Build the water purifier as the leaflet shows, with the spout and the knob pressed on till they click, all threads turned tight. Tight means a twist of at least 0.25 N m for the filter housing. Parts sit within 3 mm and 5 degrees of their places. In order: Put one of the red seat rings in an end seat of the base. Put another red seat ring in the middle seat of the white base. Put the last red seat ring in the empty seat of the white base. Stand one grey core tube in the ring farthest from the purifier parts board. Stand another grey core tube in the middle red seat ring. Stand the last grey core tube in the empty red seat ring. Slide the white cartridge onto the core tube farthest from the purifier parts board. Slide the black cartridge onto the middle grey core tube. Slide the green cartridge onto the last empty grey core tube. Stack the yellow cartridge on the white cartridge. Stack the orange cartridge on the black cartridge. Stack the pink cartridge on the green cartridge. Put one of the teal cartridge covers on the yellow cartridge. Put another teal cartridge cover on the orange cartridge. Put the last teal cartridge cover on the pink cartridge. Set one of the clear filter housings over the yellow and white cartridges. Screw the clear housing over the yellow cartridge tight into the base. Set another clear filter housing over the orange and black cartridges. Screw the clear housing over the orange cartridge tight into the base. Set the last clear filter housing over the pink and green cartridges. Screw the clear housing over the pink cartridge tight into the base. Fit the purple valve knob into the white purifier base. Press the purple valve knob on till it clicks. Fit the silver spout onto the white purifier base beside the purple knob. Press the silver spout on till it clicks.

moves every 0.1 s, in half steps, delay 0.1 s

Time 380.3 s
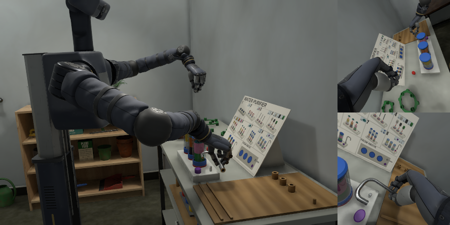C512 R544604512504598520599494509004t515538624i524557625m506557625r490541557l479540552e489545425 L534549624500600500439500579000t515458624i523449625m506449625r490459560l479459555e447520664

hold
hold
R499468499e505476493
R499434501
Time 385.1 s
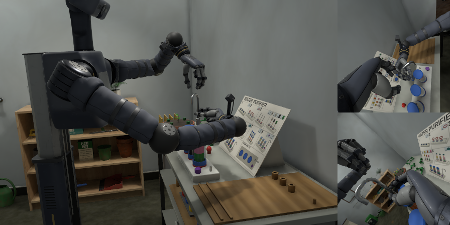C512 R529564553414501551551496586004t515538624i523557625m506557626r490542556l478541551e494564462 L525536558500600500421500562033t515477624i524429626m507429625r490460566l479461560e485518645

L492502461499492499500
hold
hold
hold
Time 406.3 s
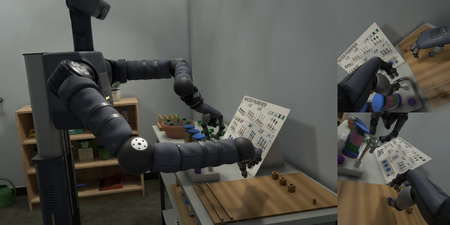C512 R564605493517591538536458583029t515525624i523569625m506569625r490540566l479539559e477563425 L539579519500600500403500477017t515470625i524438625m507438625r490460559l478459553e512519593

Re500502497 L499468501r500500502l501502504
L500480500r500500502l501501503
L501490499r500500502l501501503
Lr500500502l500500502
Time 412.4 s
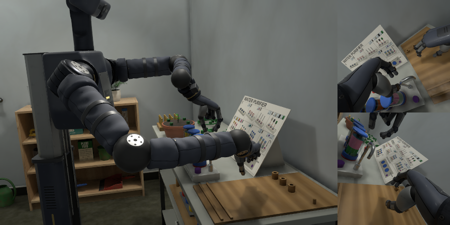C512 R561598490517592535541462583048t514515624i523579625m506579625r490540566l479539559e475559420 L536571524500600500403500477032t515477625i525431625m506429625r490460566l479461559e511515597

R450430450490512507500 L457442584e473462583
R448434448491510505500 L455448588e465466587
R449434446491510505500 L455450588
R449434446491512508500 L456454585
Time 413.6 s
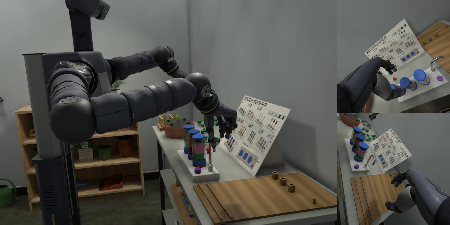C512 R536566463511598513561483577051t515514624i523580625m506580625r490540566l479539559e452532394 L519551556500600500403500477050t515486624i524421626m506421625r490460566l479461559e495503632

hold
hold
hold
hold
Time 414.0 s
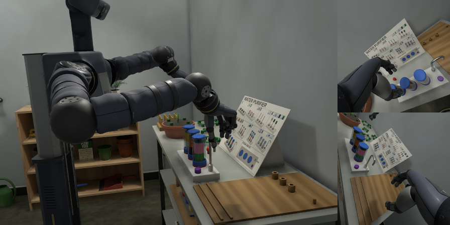C512 R536566464511598513561483577051t515514624i523580625m506580625r490540566l479539559e452532394 L519551556500600500403500477050t515486624i524421626m506421625r490460566l479461559e496503632

hold
hold
hold
hold
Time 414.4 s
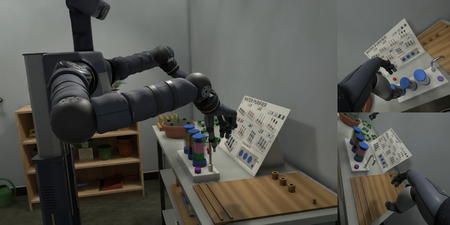C512 R536566464511598513561483577051t515514624i523580625m506580625r490540566l479539559e452532394 L519551556500600500403500477050t515486624i524421626m506421625r490460566l479461559e496503632

done
